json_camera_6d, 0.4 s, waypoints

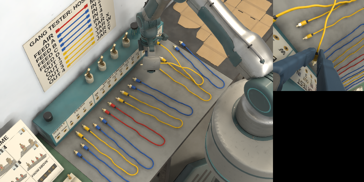R 57 -116 1703, 5 66 75, 10 75 -66, 10. Camera 1502, -3 -50 -87
{"arm": {"position": [0.057, -0.116, 1.703], "rotation": [0.994, -0.106, 0.031, 0.100, 0.746, -0.658], "gripper": 0.010}}

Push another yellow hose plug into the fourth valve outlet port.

{"arm": {"position": [0.054, -0.125, 1.708], "rotation": [0.980, 0.159, -0.120, -0.199, 0.767, -0.610], "gripper": 0.000}}
